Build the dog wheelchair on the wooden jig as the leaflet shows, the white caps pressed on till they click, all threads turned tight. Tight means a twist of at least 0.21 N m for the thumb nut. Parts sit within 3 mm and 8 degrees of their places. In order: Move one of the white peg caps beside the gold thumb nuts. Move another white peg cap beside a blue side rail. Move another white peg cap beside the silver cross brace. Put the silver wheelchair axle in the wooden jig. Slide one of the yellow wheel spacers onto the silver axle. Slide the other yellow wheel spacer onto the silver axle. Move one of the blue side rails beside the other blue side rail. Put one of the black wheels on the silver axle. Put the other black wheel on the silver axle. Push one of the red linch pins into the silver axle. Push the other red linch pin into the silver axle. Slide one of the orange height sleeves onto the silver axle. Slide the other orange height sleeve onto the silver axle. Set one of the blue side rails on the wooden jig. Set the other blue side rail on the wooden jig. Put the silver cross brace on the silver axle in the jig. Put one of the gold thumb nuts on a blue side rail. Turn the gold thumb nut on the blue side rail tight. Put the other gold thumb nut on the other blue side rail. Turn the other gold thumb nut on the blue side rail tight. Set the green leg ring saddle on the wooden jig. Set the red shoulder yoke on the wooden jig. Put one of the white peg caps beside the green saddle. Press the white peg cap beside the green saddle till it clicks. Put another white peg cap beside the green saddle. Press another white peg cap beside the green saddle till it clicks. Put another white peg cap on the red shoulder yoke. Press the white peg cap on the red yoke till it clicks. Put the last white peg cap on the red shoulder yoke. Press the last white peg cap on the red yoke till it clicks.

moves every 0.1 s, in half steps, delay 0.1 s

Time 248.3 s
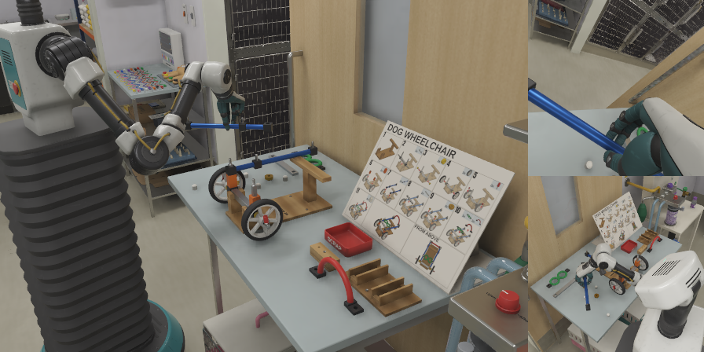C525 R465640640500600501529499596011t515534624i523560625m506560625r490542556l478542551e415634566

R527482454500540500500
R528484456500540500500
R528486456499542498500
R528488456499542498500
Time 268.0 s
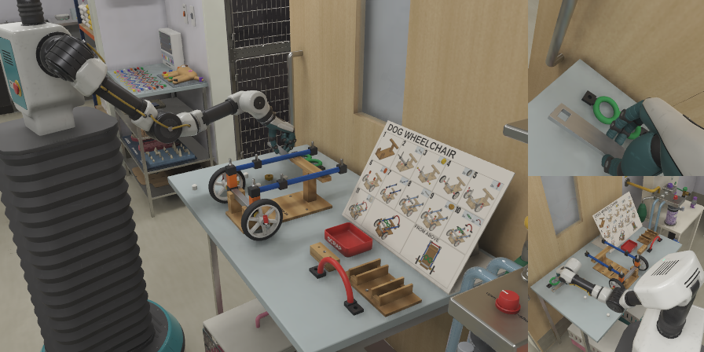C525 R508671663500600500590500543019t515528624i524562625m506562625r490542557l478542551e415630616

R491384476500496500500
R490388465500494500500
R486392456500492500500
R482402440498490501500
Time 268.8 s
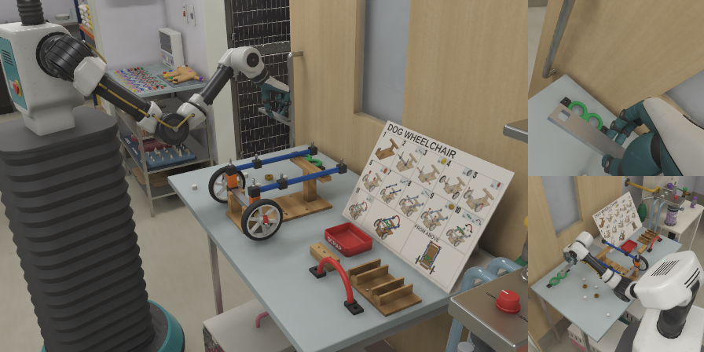C525 R504633644501600499585499553019t515528624i524562625m506562625r490542556l478542551e424628599

R470506390498482501500
R475504406498484501500
R477494424500488500500
R484488452500492500500
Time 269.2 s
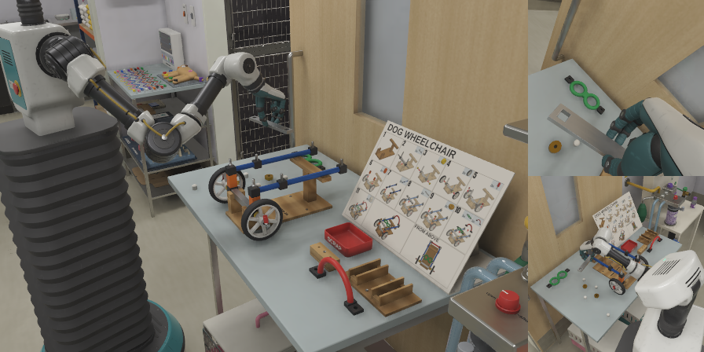C525 R499633622502600498578499563019t515528624i524562625m506562625r490542556l478542551e424624565

R489486472500494500500
R495490489
hold
hold
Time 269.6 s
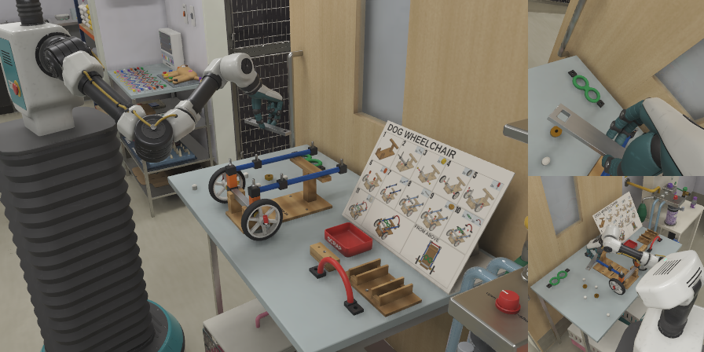C525 R497632614503600498575499566019t515528624i524562625m506562625r490542556l478542551e424614548

hold
hold
B498500495
B493501482
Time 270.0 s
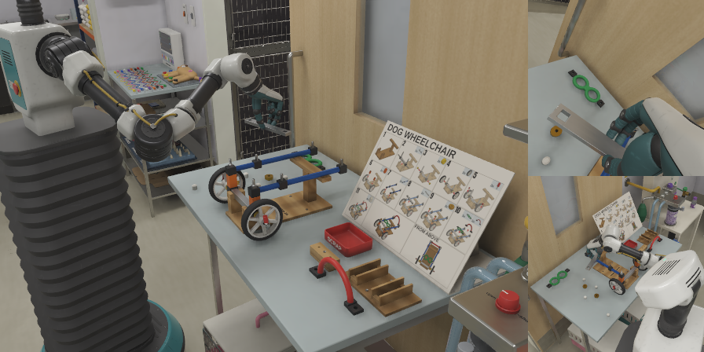C525 R497632614503600498575499566019t515528624i524562625m506562625r490542556l478542551e424614548

B485502464
B479502449
B476502441
B476503441
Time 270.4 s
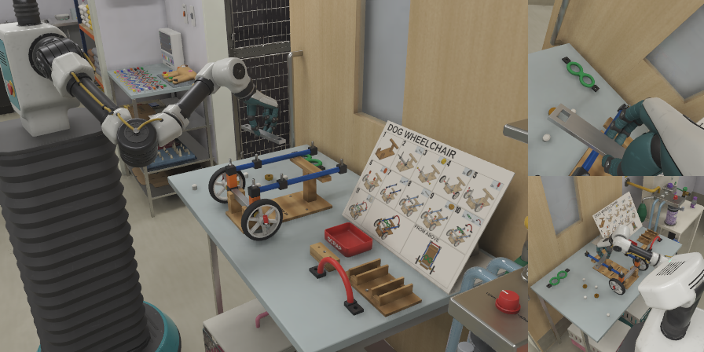C525 R492632597502600498581500559019t515528624i524562625m506562625r490542556l478542551e412613536

B479503449
B486501465
B494500484
hold
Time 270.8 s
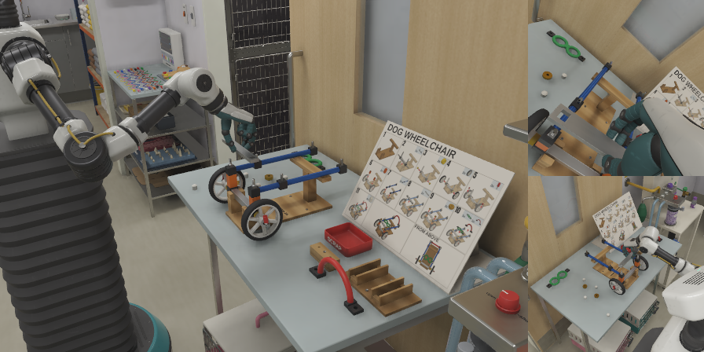C525 R477631567503600498589499546019t515528624i524562625m506562625r490542556l478542551e391614521

hold
hold
hold
R493492499500500500500
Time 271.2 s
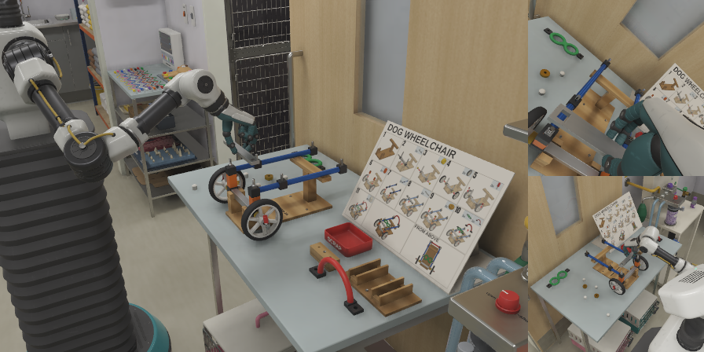C525 R479632567502600498589499545019t515528624i524562625m506562625r490542556l478542551e391614521

hold
hold
hold
R502528504
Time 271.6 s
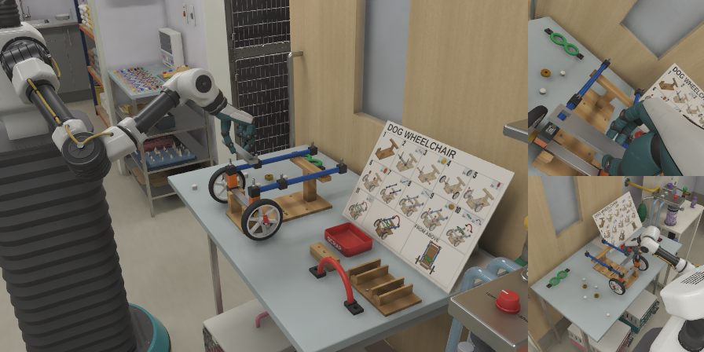C525 R478631567502600498589499545019t515528624i524562625m506562625r490542556l478542551e391614521

R503554505500502500500
R500554504
R497532504
R497512504
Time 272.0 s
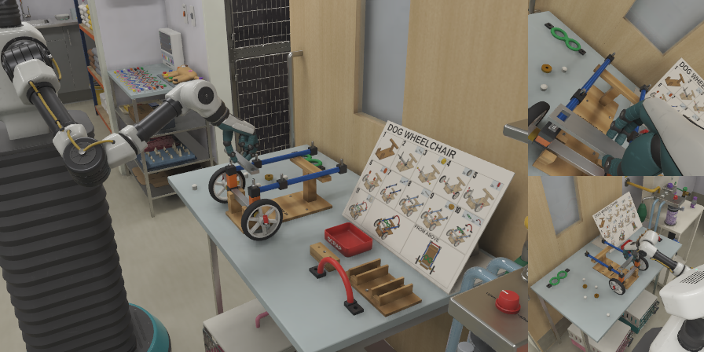C525 R478640567501600498590500545019t515528624i524562625m506562625r490542556l478542551e389619524

hold
hold
hold
R498494501499502498500
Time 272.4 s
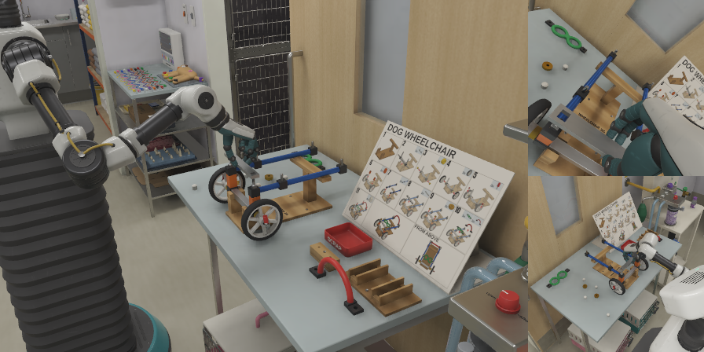C525 R478642568502600498590499545019t515528624i524562625m506562625r490542556l478542551e388620524

hold
R498502501
R498508501
R498512501
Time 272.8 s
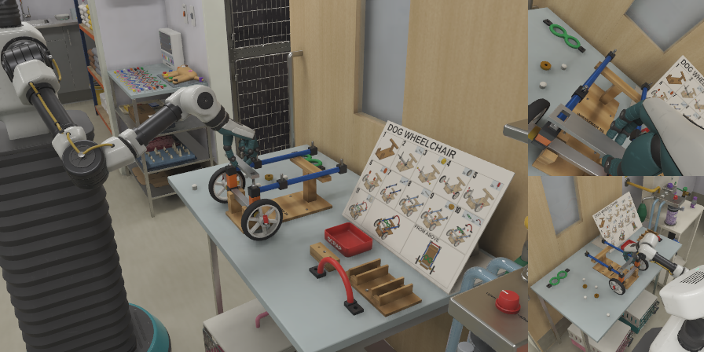C525 R478643567502600498590499544019t515528624i524562625m506562625r490542556l478542551e388621524

R498510501
R497516504
R497522504
R497518504
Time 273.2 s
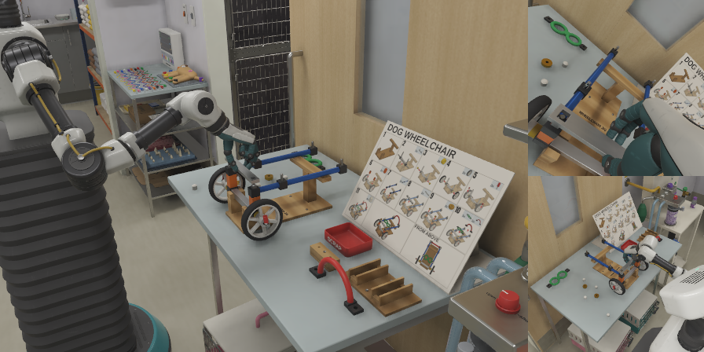C525 R478647567502600498590499544019t515528624i524562625m506562625r490542556l478542551e386623525

R497508504
R498500501
R497500499
R499500498
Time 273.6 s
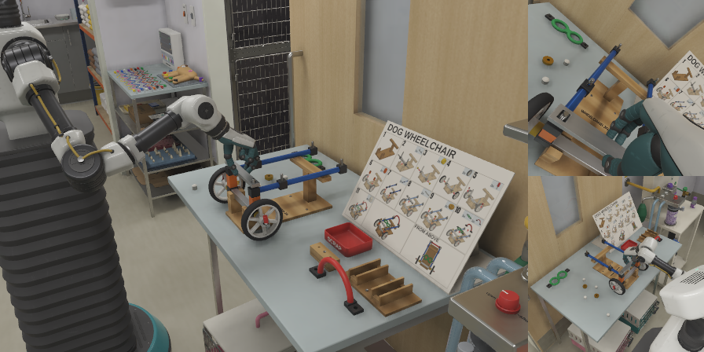C525 R478648567502600498590499544019t515528624i524562625m506562625r490542556l478542551e386624526

R502500499
R501500502
R500500504
hold
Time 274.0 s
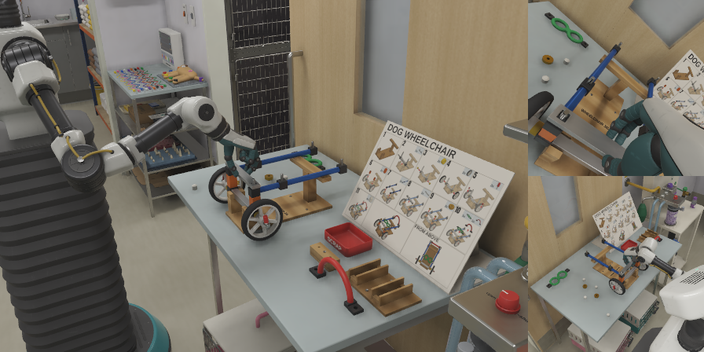C525 R478649567502600498590499544019t515528624i524561625m506562625r490542556l478542551e386624526

R497498504
R497500504
R498500501
hold
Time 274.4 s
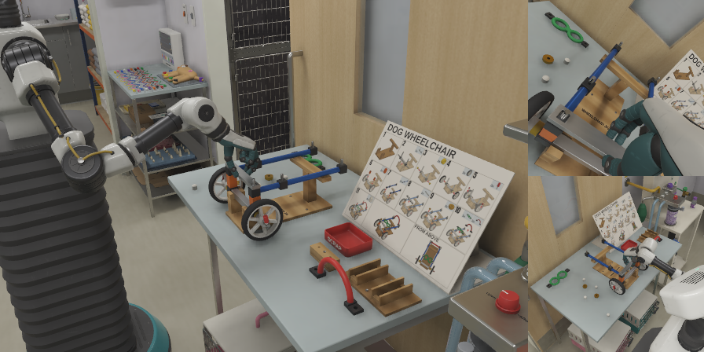C525 R478650567502600498590499544019t515528624i524561625m506561625r490542556l478542551e385624526

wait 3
R499498503
R501498502t502515496i499492497m500492497
Rt501505499i500497499m500497499
Rt500499500i500501500m500501500
Rt500497500i500504500m500504500
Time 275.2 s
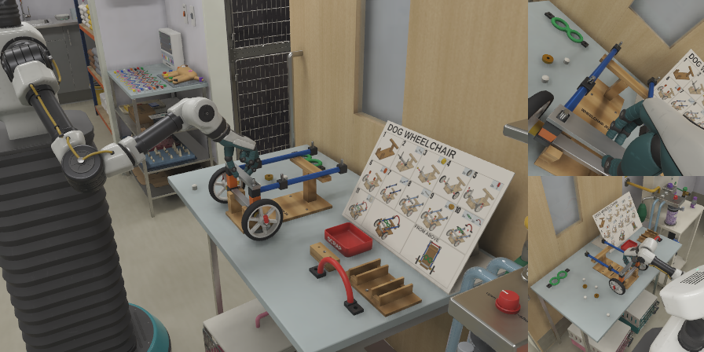C525 R479650567502600498590499544020t515527624i524561625m506562625r490542556l478542551e386624526

R499498503t500496500i500506500m500506500
Rt500494500i500509500m500509500r500500503l501499504
Rt500496500r500499503l500499503
Rt500499500i500504500m500504500r500498507l501498506
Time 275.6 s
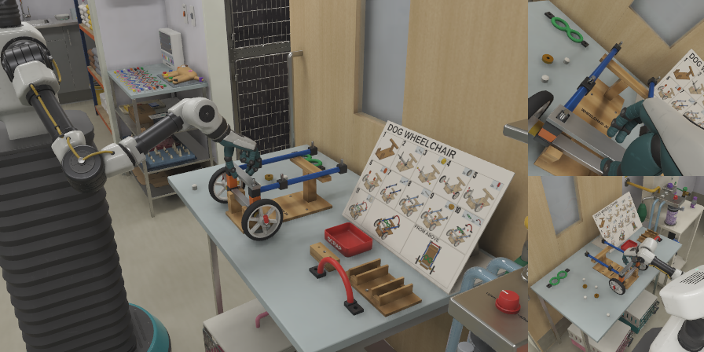C525 R479650567502600498590499544030t515523624i524567625m506567625r490542556l478541551e386624527

R499492503t500501500r500500504l500499503
R497476504t500502500r500499503l500500503
R497460504r500500502l500500502
R497448504
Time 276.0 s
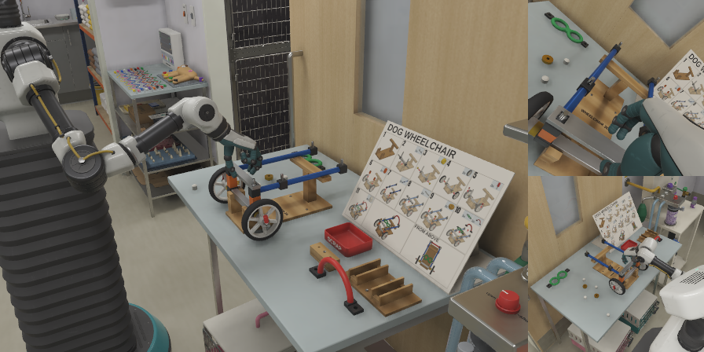C525 R479649567502600498590499544035t515521624i524571625m506571625r490541562l478540556e386624526

R496450502r500500502
R496466502r500500502l501500501
hold
R499496503r500500502l500500501
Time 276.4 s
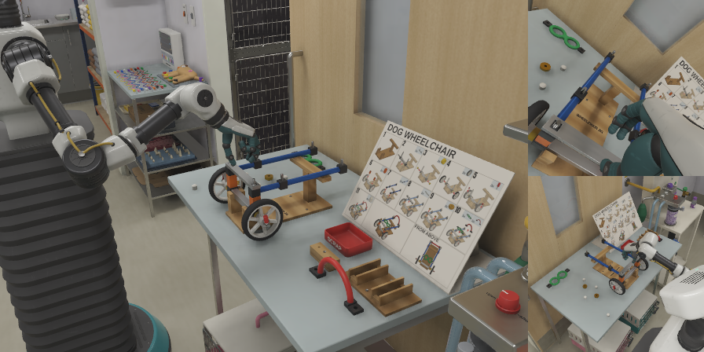C525 R478640567503600497590499544034t515522624i524571625m506571625r490541564l478539558e388620524

hold
hold
hold
R503504521502494499500t500494500i500506500m500506500
R508508545502488499500
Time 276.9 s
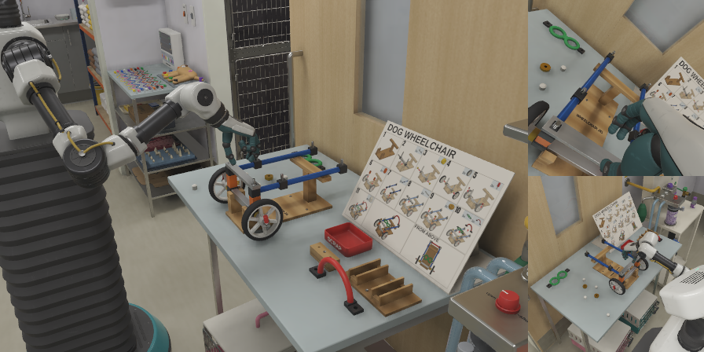C525 R479640568502600498590499544034t515522624i524571625m506572625r490541566l478539559e389620524

R509502575503482501500
R505492595501480502500
R499490605501478502500
R492494605501476502500
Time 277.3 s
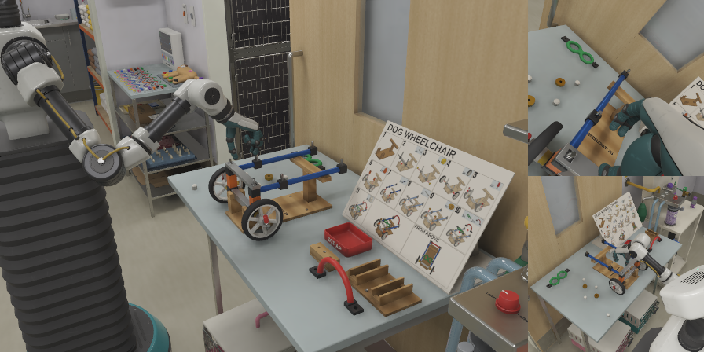C525 R480641583502600500584499555046t515517624i524577625m506577625r490541566l478539559e393628540

R487504604501476502500
R483516599501478502500
R479532596498480501500
R478544590498480501500
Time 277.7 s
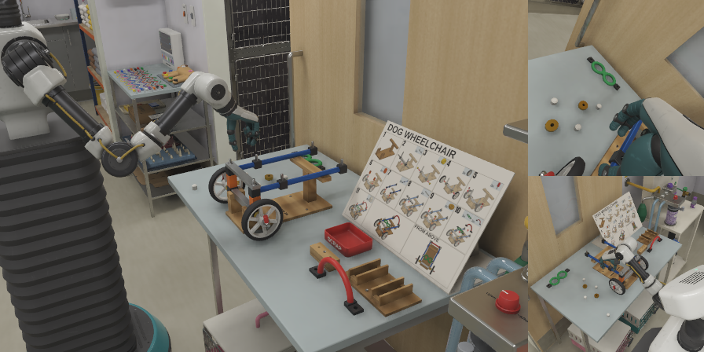C525 R478643604500600500574500568046t515517624i524577625m506577625r490541566l478539559e396634563

R478556584500482500500
R480566574500484500500
R480578560500486500500
R482582551500488500500
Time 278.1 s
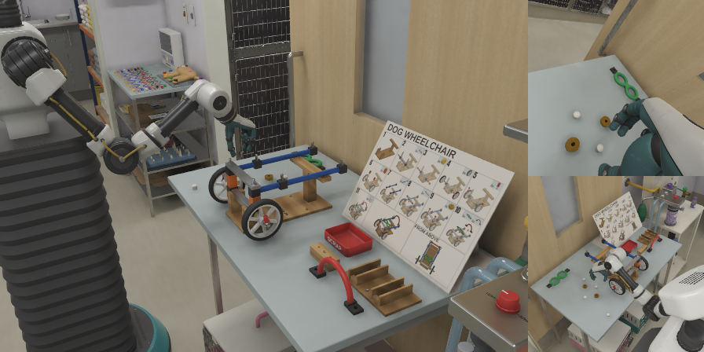C525 R474656620500600499565501576046t515517624i524577625m506577625r490541566l478539559e391638580

R488578535502492499500
R492564521502494499500
R495544509
R495528504
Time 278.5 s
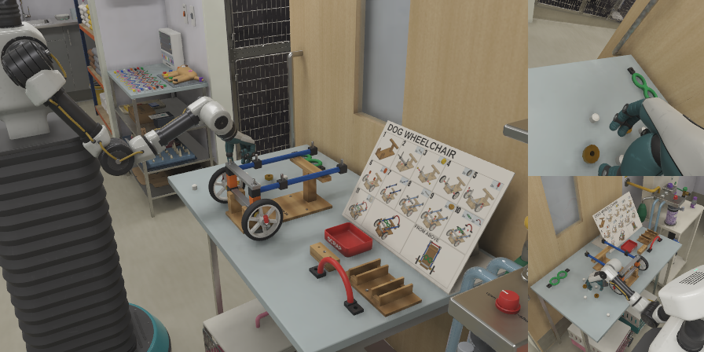C525 R472671626500600500560500580046t515517624i524577625m506577625r490541566l478539559e386641585

R496512502
R496502502
hold
hold
hold
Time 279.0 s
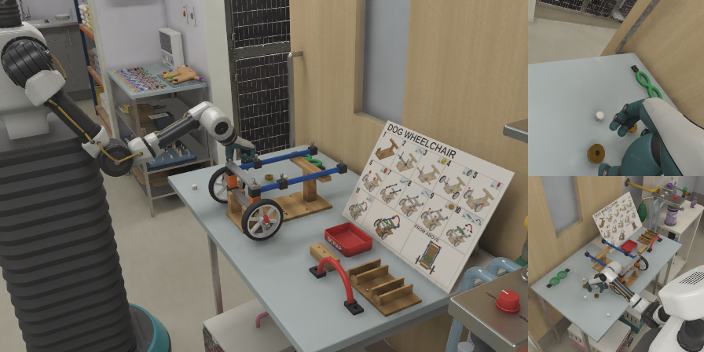C525 R472674626500600500560500580046t515517624i524577625m506577625r490541566l478539559e385641585

R496516500
R496536500
R496546500
R496542500499500498500
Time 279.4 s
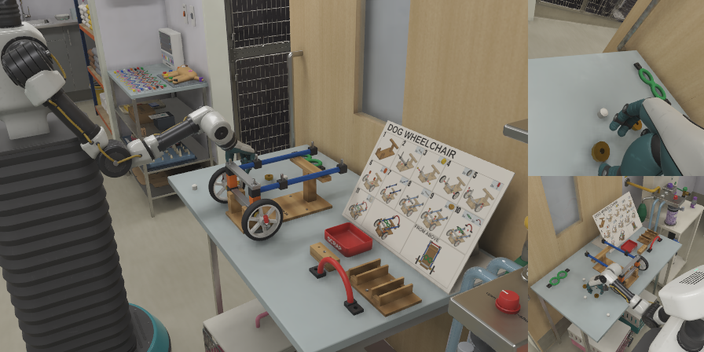C525 R471679626500600500560500580046t515517624i524577625m506577625r490541566l478539559e384642585

R496534500
R496524500
R498510501
hold
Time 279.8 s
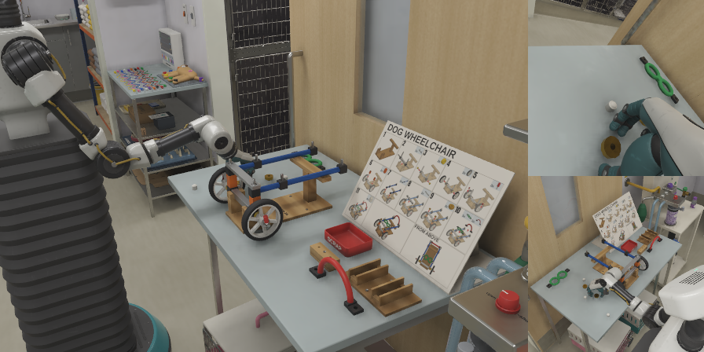C525 R471685626500600500560500580046t515517624i524577625m506577625r490541566l478539559e382643584

hold
Rt500507500i500496500m500495500
hold
Ri500496500m500495500
Rt500505500i500496500m500495500
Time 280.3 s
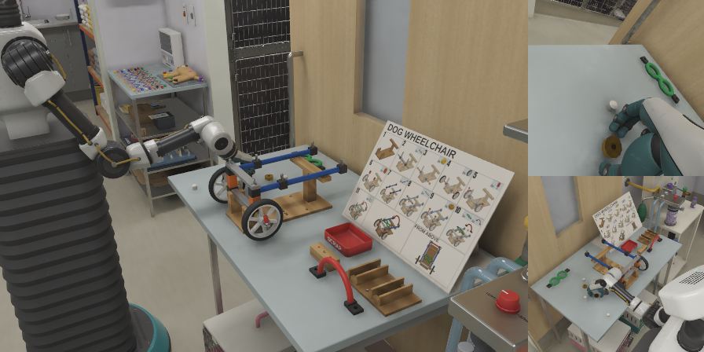C525 R471686626500600500560500580037t515522624i524574625m506573625r490541566l478539559e382643585

Rt500504500i500496500m500495500
Rt500504500i500496500m500495500
Rt500504500i500496500m500495500
Rt500505500i500496500m500495500
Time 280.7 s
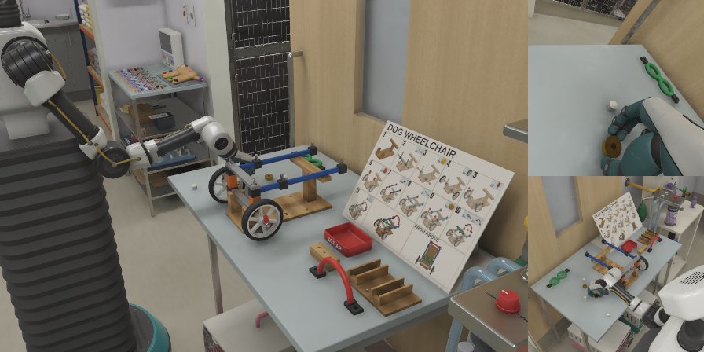C525 R471686626500600500560500580029t515526625i524570625m506568625r490541566l478539559e382643585

Rt500502500m500495500
Rt500500499i500496501m500500499
Ri500496500m500501499
Ri500495500
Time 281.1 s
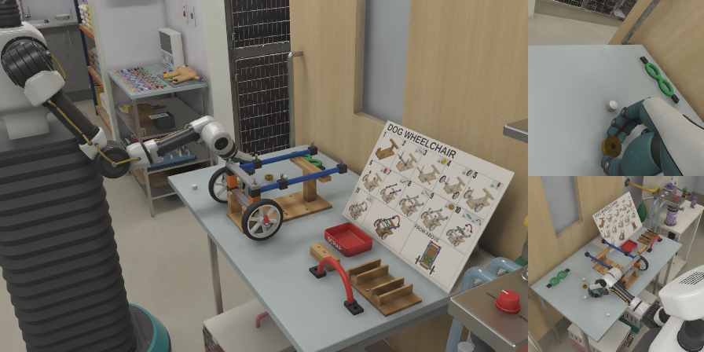C525 R471686626500600500560500580024t515526625i524566625m506565626r490541566l478539559e382643585

Rt501512498i499496499m500494499r500500499
Rt502521494i498493497m500490497r500500497l501500497
Rt502516496i499496498m500493498
R498490501t502516495i499493497m500493497r500500497
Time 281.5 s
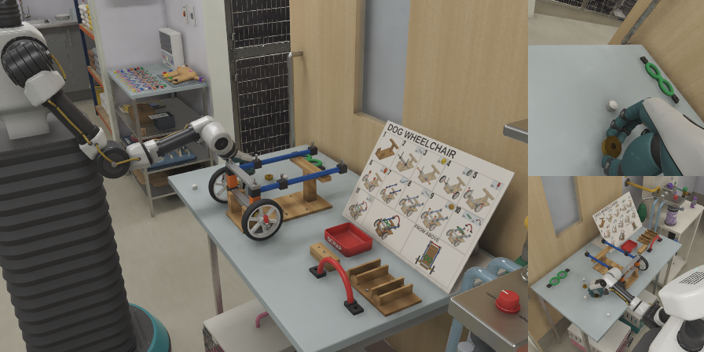C525 R471686626500600500560500580022t515528624i524565626m506564625r490541565l478539559e382643585

R498482501t502518495i499491497m499491497r500500497l501501498
R498472501t501520494i498489497m499490496l501501498
R498468501r499500497l500500498
R498476501t502521494m500490496r499500497l500500498
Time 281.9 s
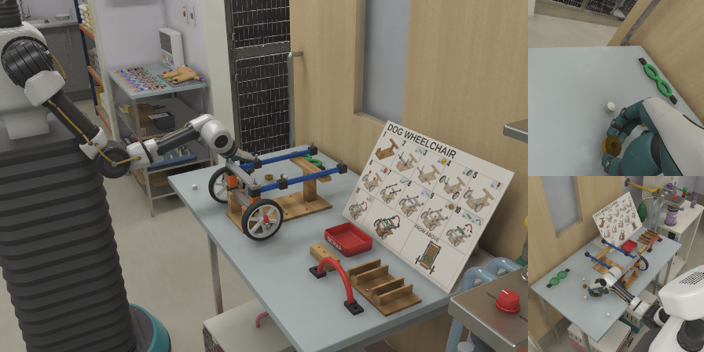C525 R471683626500600500560500580021t515529624i524565625m506564625r491540562l479540555e382642584

Rl500500498
Rt502523492i498488496m500489495r500501497l500501498
Rt502525491i498487496m500488495l500501498
Rt502527490i498486495m500487494r500501498
R498482501r500501499l500501499
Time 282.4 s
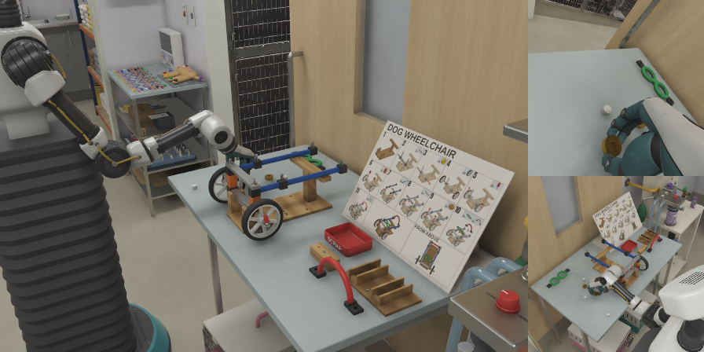C525 R471681626500600500560500580020t515529624i523565625m506564625r490541557l478541552e383642585

R497460499r500501499
R496430497500498500500
R497406493500494500500
R497388488500492500500t503527490r500501499
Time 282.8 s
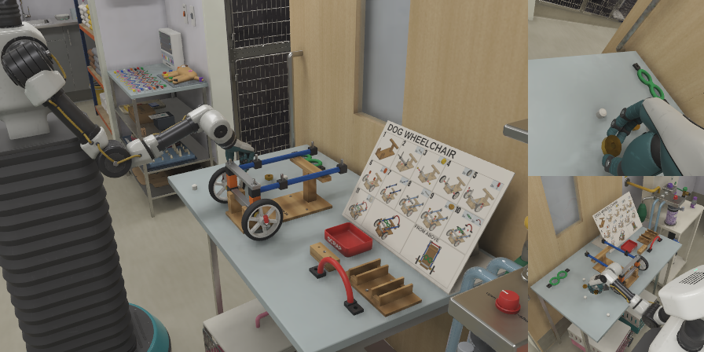C525 R471674626500600500560500580020t515529624i524565625m507563625r490542557l478542551e384642584

R498386481500488500500
R496388473500482500500
R495392462500476500500
R495404452500470500500
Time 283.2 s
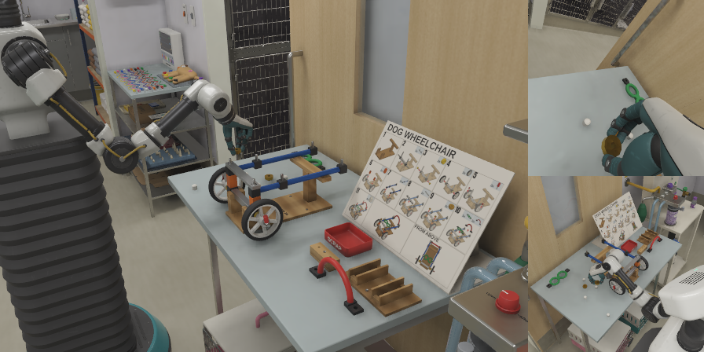C525 R471650621501600500551499586020t515529624i524565625m507563625r490543556l478542551e394636578

R494422441498466501500
R494448436500462500500
R494468436500462500500
R493488435500460500500
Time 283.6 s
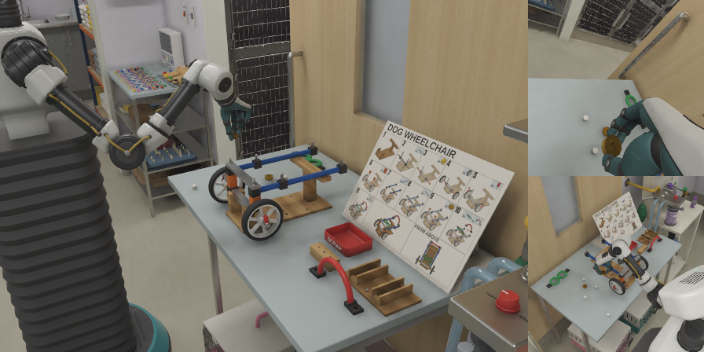C525 R471636609501600500529500596020t515529624i524565625m507563625r490543556l478542551e402628563

R494502436500462500500
R494510436500462500500
R494514436500462500500
R494514441500464500500
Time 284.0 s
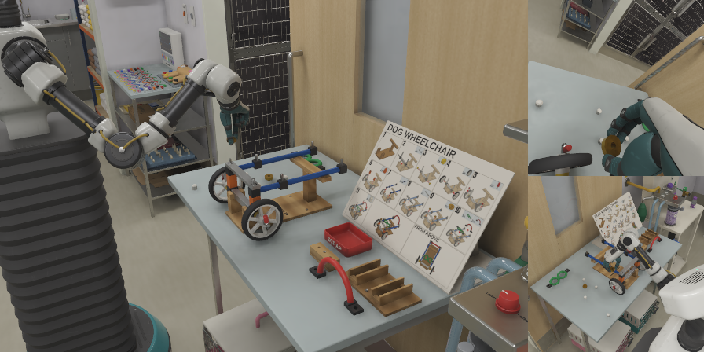C525 R470637597502600500506500600020t515529624i524565625m507563625r490543556l478542551e403624552

R494512450500470500500
R496510464500478500500
R496508478500486500500
R495506489500492500500
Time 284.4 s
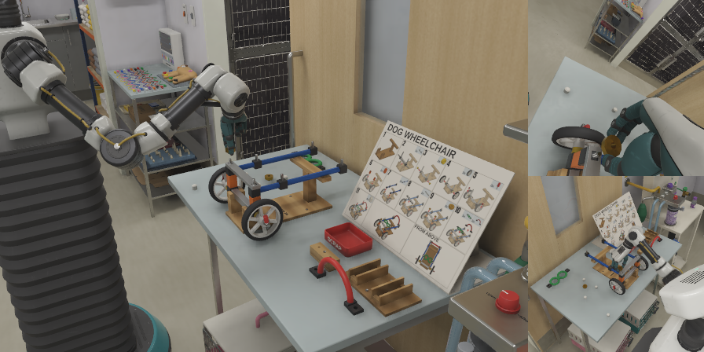C525 R470640587502600500485500599020t515529624i524565625m507563625r490543556l478542551e404620546

hold
hold
R498496501
hold
hold
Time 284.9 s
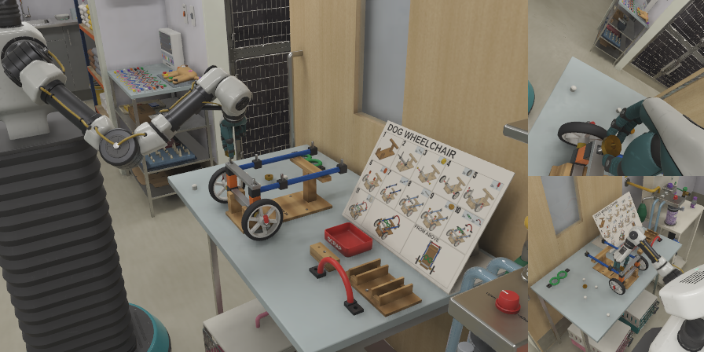C525 R469642585502600501481500598020t515529624i524565625m507563625r490543556l478542551e404620545

R496496502
hold
R496502502
R496508500
R496510500
R496510502
